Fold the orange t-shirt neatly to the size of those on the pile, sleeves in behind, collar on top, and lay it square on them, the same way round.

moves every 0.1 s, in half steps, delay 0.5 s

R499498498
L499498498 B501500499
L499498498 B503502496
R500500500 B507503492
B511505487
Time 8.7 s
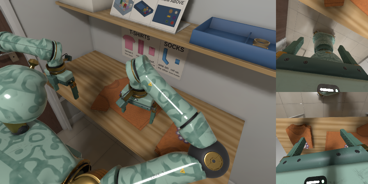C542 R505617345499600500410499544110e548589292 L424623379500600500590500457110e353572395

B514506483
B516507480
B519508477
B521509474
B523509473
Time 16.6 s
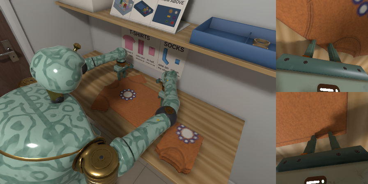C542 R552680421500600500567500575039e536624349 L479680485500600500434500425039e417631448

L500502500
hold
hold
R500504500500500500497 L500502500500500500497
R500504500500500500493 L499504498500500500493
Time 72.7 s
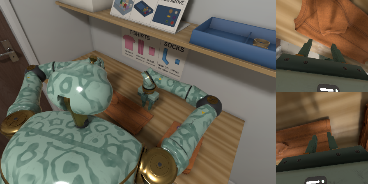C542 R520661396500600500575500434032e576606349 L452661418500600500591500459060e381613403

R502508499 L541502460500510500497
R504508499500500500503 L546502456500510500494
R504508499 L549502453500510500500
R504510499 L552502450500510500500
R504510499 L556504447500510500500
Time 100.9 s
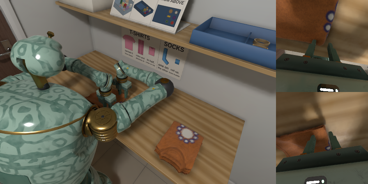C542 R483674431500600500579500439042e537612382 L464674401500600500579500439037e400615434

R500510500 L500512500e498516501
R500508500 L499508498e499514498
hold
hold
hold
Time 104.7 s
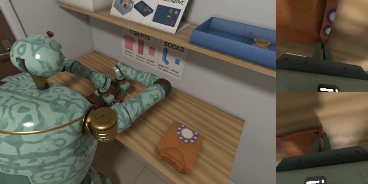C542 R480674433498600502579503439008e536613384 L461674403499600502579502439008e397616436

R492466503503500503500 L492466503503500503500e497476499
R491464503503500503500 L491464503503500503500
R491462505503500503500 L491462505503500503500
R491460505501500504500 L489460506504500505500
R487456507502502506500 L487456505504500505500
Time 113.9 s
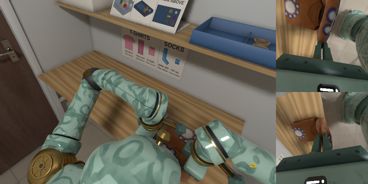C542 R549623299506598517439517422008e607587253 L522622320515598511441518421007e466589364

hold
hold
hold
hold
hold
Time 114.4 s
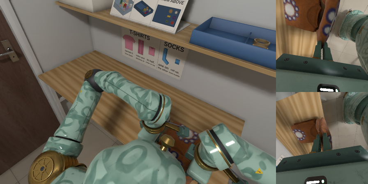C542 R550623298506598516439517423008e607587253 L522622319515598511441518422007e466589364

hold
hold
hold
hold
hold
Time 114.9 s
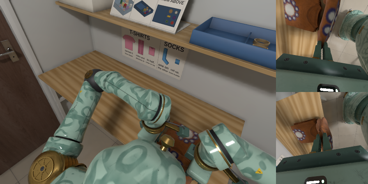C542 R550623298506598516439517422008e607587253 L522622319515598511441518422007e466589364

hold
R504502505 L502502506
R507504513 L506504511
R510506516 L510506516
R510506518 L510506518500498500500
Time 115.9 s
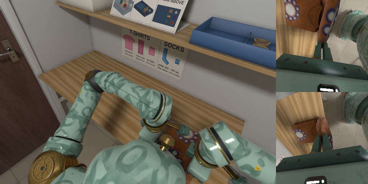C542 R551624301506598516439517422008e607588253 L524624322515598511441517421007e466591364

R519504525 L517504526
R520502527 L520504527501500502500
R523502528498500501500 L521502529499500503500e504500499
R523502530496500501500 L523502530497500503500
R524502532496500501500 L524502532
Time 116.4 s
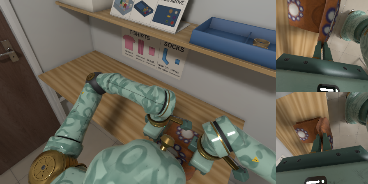C542 R556626307506598517440517422008e607589253 L528626328515598511441517421007e466595366

R523502530496502501500 L524504532499500503500
R524504527496502501500 L523504530498500505500
R523506528494500502500 L521506529498500505500
R523510528494500502500 L521510529497500503500
R520516527494500502500 L520516527497500503500
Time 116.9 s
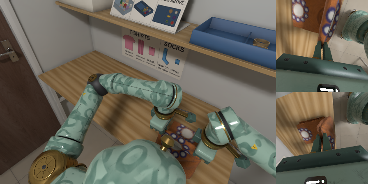C542 R561626315505599515440515421008e607590255 L533626335512599509441515421007e468596366

R521520524494500502500 L519520525497502503500
R521522524494500502500 L519522525498502505500
R519522525494500502500 L517522526496500506500
R517522524494500502500 L517522524496500506500e520528497
R518522521494500502500 L517522524497500503500e520528497
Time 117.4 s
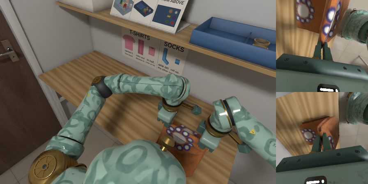C542 R568629323503600509440509421008e605591258 L540629344508600506441509420007e472599365

R518522521496500501500 L516522522497500503500
R515520520496500501500 L515520520497500503500
R515520518496500501500 L513520519497500503500
R512518517494500502500 L513520519497500503500
R512518517 L512518517498500505500e513500493
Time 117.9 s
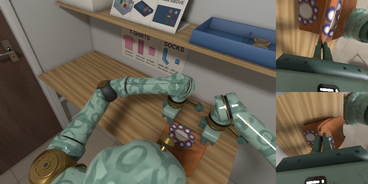C542 R572635329501600504440503420008e603594263 L545635350504600502440504420007e477606364

R512518515496502501500 L512516515e511496494
R511516513497500503500 L511514513499500503500
R510514511497500503500 L508516512497500503500
R510514509498500501500 L507514513
R507512508498500501500 L506512511498500501500
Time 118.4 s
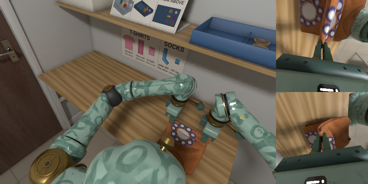C542 R576640335499600499440499420008e601596267 L549640356500600498440499420007e481609363

R504506505
hold
hold
hold
hold
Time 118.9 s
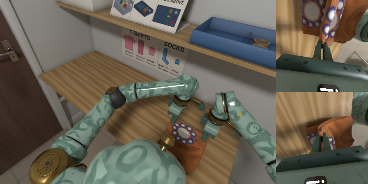C542 R579645338497600497440495420008e599598270 L551645359497600496440495420007e483610362

R503502501 L503504503
R504506505498500501500 L505508507499500503500
R507510508496502501500 L507510508
R508512510 L506512511499502503500
R508514510498500501500 L508514510498502501500
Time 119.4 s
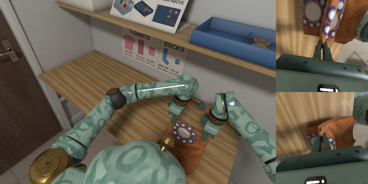C542 R580645339497600496440495420008e599598270 L552645360497600496440495420007e483610362

R510516509496500501500 L508516512496500501500
R510518511 L511516513497500503500
R510518511497500503500 L511518513497500503500
R510518511497502503500 L511520513497502503500
R511520513497502503500 L510520516497502503500
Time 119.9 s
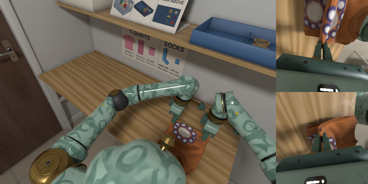C542 R582649341495600494440492421008e597600273 L554649362496600494439493421007e486612360

R509522514496500501500 L509520514497502503500
R511522513494500502500 L509522514497500503500
R510520511495502504500 L511522513497500503500
R510520511497502503500 L511520513497502503500
R510518509497502503500 L510518511497502503500
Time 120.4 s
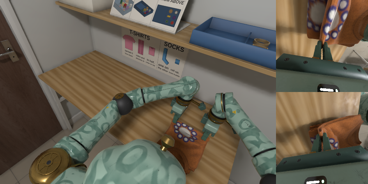C542 R584654345493599491439488422008e594603277 L557654366493599490439488422007e491615357

R507518508496502501500 L508518510
R505516509496500501500 L505516509499500503500
R505516509496500501500 L505516509497500503500
R506514504496500501500 L505512507
R505512502498500501500 L504510505498502501500
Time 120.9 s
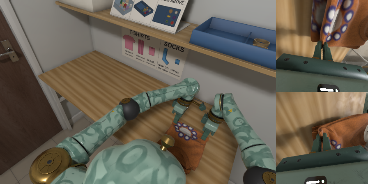C542 R587660348489598487439483423008e587607282 L560660370489598486439483423007e498617351

L501506504
R501506502500500500500 L501504502501500502500
hold
hold
R503500503501500497510 L501498504502500499507
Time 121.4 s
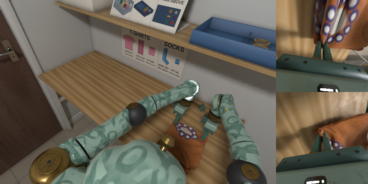C542 R588663350487598484439480423008e580610287 L561663371488598484439480424007e505616345

R506496504503500497515 L504496505503500497516
R506496506505500496500 L506494506507500495500
R506492506508500493509 L506492506509500495509
R505492509510500492500 L505492509510500492500
R507492508512500492508 L507494508509500490508
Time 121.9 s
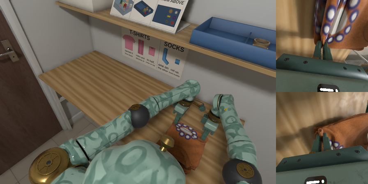C542 R588663350487598484439480423018e579610288 L561663372487598484439479424015e507615343

R505494509511500490500 L505494509511500490500
R506494506511500490504 L505494507512500492504
R504496505512500492500 L503496503512500492500
R503498503510500492500 L503498501509500490500
R500498500507500495500 L501498502506500494500
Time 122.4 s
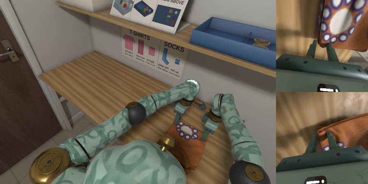C542 R590662352494599492438490422040e584609285 L563662374494599492438490422040e502616348

hold
hold
R500500500
hold
hold
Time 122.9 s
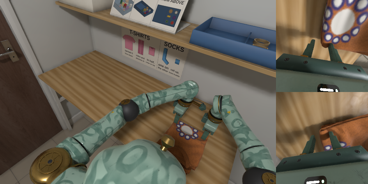C542 R591661354500600500437500422044e590608281 L564661375500600500438500422044e496619354

hold
hold
R499498498 L499498498
hold
hold
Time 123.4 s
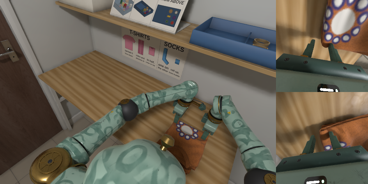C542 R591661353500600500437500422044e590608281 L564661375500600500438500422044e496619354

R497498499 L499498498
R497494499 L499494498
R499486498503500497500 L499488498501500497500
R499478498505500496504 L499480498503500497504
R499474496505500496500 L497474497505500496500
R497472497503500497504 L497470497505500496504
R496472495505500496500 L496472495505500496500
R495472491505500496505 L494472494504500494505
R495472485505500496500 L488472489504500494500
R491472480505498496508 L482470485504498494508
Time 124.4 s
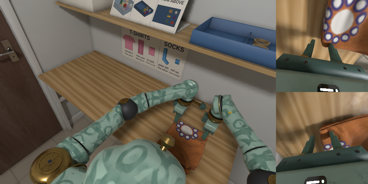C542 R591658353502600502437503422048e592605279 L564658375502600502438502422048e494618355

R489470474507498495500 L476470481504498494500
R486470467508498497508 L471470478504500494508
R484472461506498498500 L468472475502500493500
R484472461506498498507 L465472474500498494508
R484472461506498498500 L465472474501498496500
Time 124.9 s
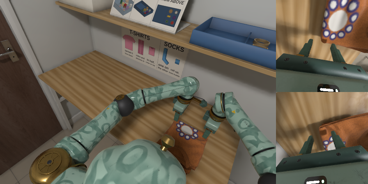C542 R590652351505600506438508422065e596601274 L562651373506600506438509422066e489615359

R484472461504498501507 L468470475501500496506
R487470462504500501500 L470470474501502496500
R486472467504500501507 L471472476501502496507
R486472467504500499500 L471474478501500497500
R486474467502500499505 L471474478501500497506
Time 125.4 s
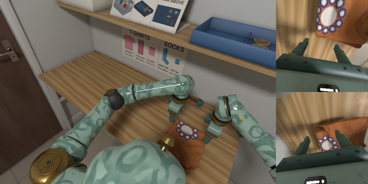C542 R587644342508599513440515422080e603597264 L554644368512599509440515421081e478612365

R487476469502500499500 L474474479
R488478472503498501505 L474478481499500498504
R491478474 L475480483499500498500
R491480474502500499504 L477480483499500498504
R490484476 L480482484499500498500
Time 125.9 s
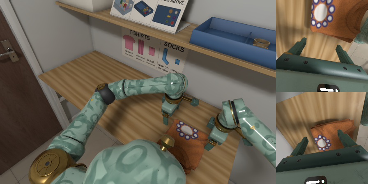C542 R583637333509598518440519422099e607594257 L547637362516598511440519422101e470607367

R491486480 L483486487
R492488484501500502500 L485488488
R496490489 L488490491
R497494492
hold
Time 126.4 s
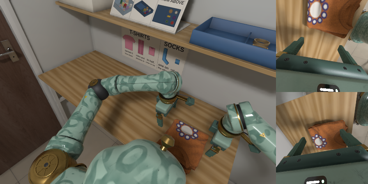C542 R581632326509598520441521422108e609592251 L541632357518598511440520422108e464603368

hold
hold
hold
hold
hold
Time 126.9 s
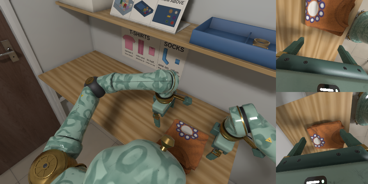C542 R580630323508598520440521423108e610591250 L538630355519598511441520422108e462602368

hold
hold
hold
hold
hold
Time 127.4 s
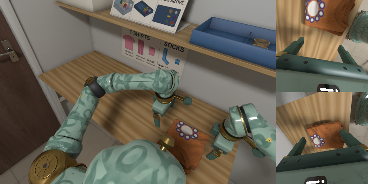C542 R580630323508598520440521423108e610591250 L538630355519598511441520422108e462602368

hold
hold
hold
hold
hold
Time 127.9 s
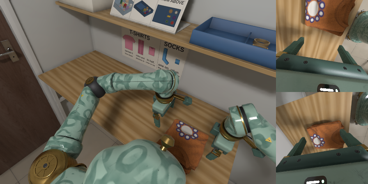C542 R580630323508598520440521423108e610591250 L538630355519598511441520422108e462602368

done
